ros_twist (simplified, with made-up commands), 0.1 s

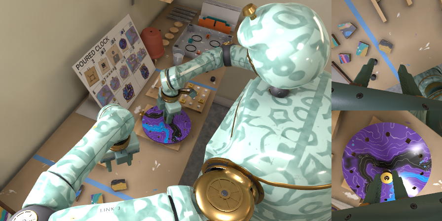R 377 -132 73, 0 -1 -100, -82 57 0, 23. L 364 172 157, 1 0 -100, -56 -83 -1, 50. Base. Camera 79 463 867, 31 -59 -75, -84 -54 9

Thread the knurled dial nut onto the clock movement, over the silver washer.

right_twist: {linear: {x: 0.003, y: 0.000, z: -0.024}, angular: {x: 0.00, y: 0.00, z: 0.00}}
right_gripper: {position: 0.017}
left_twist: {linear: {x: 0.000, y: 0.000, z: 0.000}, angular: {x: 0.00, y: 0.00, z: 0.00}}
left_gripper: {position: 0.050}
cmd_vel: {linear: {x: 0.000, y: 0.000}, angular: {z: 0.00}}
